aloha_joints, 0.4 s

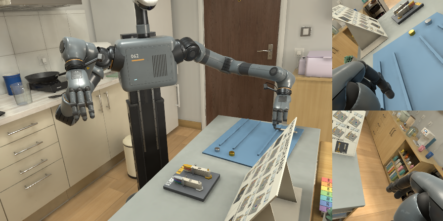R joints 19 38 9 138 41 -114 28, 480 -301 325, 0 1 -100, 100 0 0, 96, tips 17 -13 122, 29 106 123, 6 107 125, -18 107 121. L joints -25 61 24 99 96 -69 -58, 392 534 81, 1 -1 -100, -74 67 -1, 14, tips 16 -25 124, 25 -67 125, 6 -44 75, -13 -40 67. Torso joints 706. Base. Camera 1334 -259 596, -91 24 -34, 28 96 -7
[-0.434, 1.060, 0.418, 1.732, 1.675, -1.211, -1.006, 0.15, 0.016, -0.025, 0.124, 0.025, -0.067, 0.125, 0.006, -0.044, 0.075, -0.013, -0.040, 0.067, 0.334, 0.669, 0.155, 2.401, 0.716, -1.998, 0.496, 1.00, 0.017, -0.013, 0.122, 0.029, 0.106, 0.123, 0.006, 0.107, 0.125, -0.018, 0.107, 0.121, 0.706, 0.000, 0.000, 0.000]

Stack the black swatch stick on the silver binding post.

[-0.310, 1.082, 0.403, 1.407, 1.726, -1.327, -1.261, 0.14, 0.016, -0.026, 0.124, 0.025, -0.067, 0.125, 0.006, -0.044, 0.075, -0.013, -0.040, 0.067, 0.334, 0.669, 0.155, 2.401, 0.716, -1.998, 0.496, 1.00, 0.017, -0.013, 0.122, 0.029, 0.106, 0.124, 0.006, 0.107, 0.125, -0.018, 0.107, 0.121, 0.706, 0.000, 0.000, 0.000]
